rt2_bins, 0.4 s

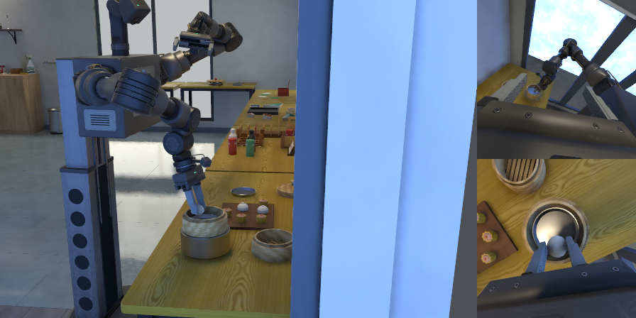R 431 -328 877, 29 -6 -96, -18 -98 1, 38. L 324 -6 1335, 17 -94 -29, -97 -22 14, 110. Camera 838 -1639 1382, -20 95 -25, 98 21 0

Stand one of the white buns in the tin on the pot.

0 128 128 108 128 128 128 169 128 128 128 128 128 128 0
